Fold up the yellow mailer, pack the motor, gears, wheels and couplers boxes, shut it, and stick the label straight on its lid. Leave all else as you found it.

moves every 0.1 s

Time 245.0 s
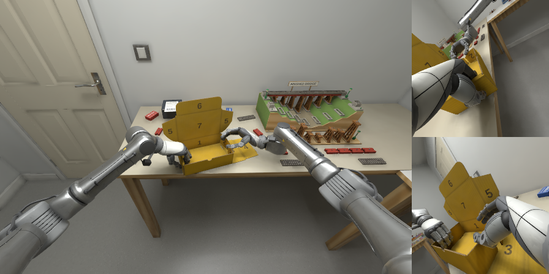C541 R524637397409528470462471588034t516532633i524582635m507583635r491584631e595604311 L474648371513599505406514468003t518456632i522437634m506437634r489435630e393614293

Lt500470485i500520492m500511495
Lt500470485r500505498
Lt500470485i499519492
Lt500470484i496518492m499511494
Lt499470484i495517492
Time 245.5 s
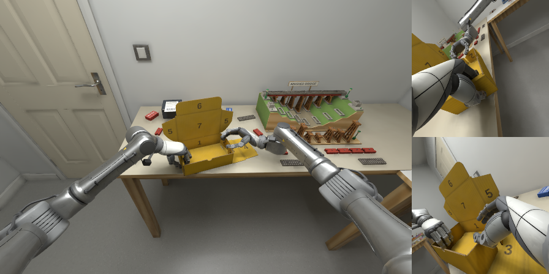C541 R524637397409528470462471588034t516532633i524582635m507583635r491584631e595604311 L474648372513599505406514468003t518457632i526438635m506437634r489436630e393614293

Lt499470485
Lt499470485
Lt499470485i498518492
Lt498470485
Lt498471485
Lt498471485i497517492
Lt498471485m500512493
Lt497471485r500505498
Lt497471485
L500500500500500500500t497471486i497517493
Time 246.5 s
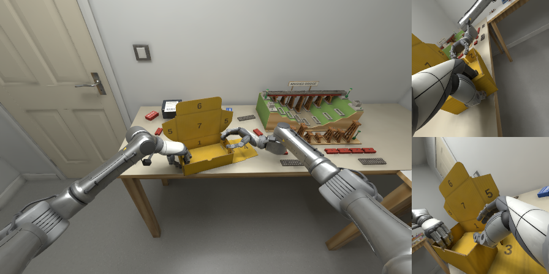C541 R524637397409528470462471588034t516532633i524582635m507583635r491584631e595604311 L474648372513599505406514468003t518457632i525438634m506437633r489436630e393614293

L501501500499500503500t497471486
L501502500497500506500t496471486
L502503500497500508500t496471486
L502504500498500508500t496471486
